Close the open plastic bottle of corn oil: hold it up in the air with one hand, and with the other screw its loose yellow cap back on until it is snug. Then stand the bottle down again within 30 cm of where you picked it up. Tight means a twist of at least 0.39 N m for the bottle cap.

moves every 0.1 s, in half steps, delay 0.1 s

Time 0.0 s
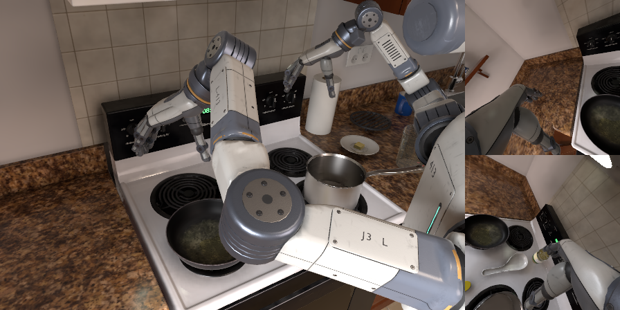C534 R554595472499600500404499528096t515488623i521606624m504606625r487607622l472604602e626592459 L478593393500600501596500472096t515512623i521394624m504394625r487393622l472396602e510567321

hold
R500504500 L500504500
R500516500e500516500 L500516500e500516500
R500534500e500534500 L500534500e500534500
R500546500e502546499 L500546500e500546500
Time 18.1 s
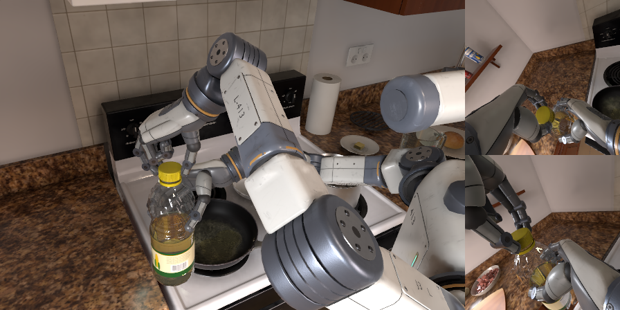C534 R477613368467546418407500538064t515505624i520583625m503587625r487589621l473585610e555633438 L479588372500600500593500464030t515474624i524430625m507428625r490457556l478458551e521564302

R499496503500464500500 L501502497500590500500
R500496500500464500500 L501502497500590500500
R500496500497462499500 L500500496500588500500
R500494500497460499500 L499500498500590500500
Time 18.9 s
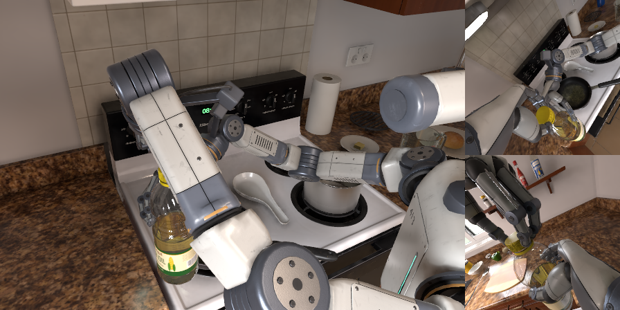C534 R478613369508546412400500491064t514505624i520583625m503587625r487589621l473585610e551629436 L479589372501600500506500400030t515474624i524430625m507428625r490457556l478458551e514577305

hold
R500496500498500501500
R500496500
hold
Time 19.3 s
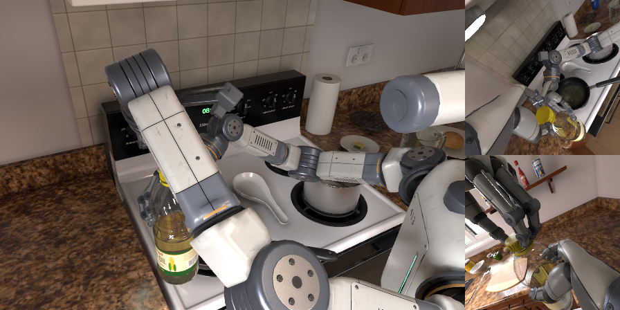C534 R478613369508546412400500491064t514505624i520583625m503587625r487589621l473585610e551629436 L479589372500600500506500400030t515474624i524430625m507428625r490457556l478458551e514577306

Lt501482495i499509498m499509497
Lt499500500i500501500m500501500
Lt500502500i500498500m500498500
Lt500504500i500496500m501496500
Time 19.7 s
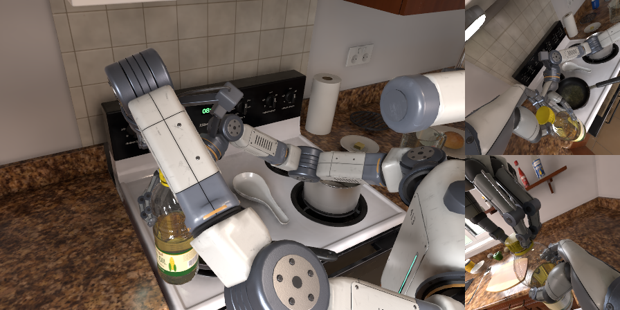C534 R478613369508546412400500491064t514505624i520583625m503587625r487589621l473585610e551629436 L479588372500600500506500400034t515477624i524428625m506427625r490457556l478458551e514576306

Lt500507500i500494500m500494500r500501502l500501501
Lr501503503l501503503
Lt500503500i500499500m499500500r500501505l500501504
Lm500502500r500501503l500501503
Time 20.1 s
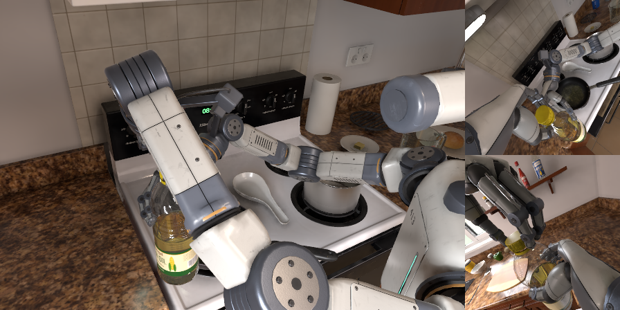C534 R478613368508546411400500491064t514505624i520583625m503587625r487589621l473585610e551629436 L479589372500600501506500400045t515483624i524423625m506422625r490459559l478460554e514577305

R501500502502508499500 L501498502498480501500t500504500i500497500m500498500r500499504l500499504
R501500502502524499500 L501498502498446501500r500500504l501501504e512486464
R502498499500534500500 L502498504500422500500l501501504
R504498498500538500500 L502498504500412500500r500500502
